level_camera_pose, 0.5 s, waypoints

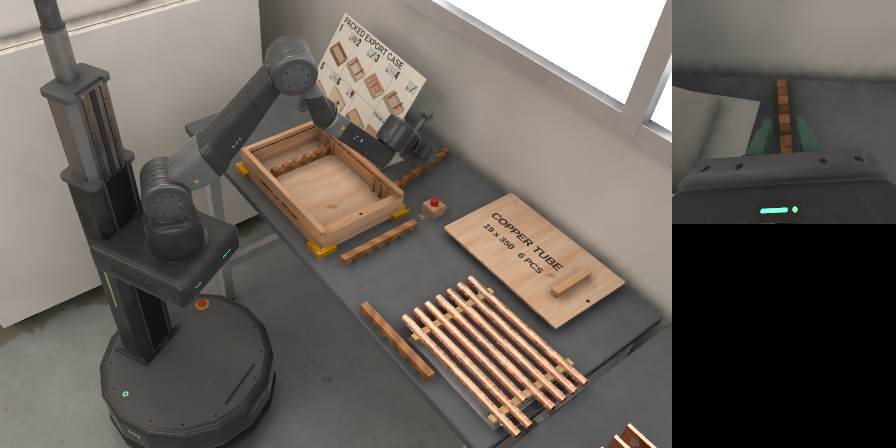R 287 1170 1461, 49 72 50, 71 1 -70, 34. Base. Camera 1225, 2 70 71, 100 -3 0
R572793615549572550571501430034 B500500500

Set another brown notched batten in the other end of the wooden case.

R576801619549572549571500429034 B500501500
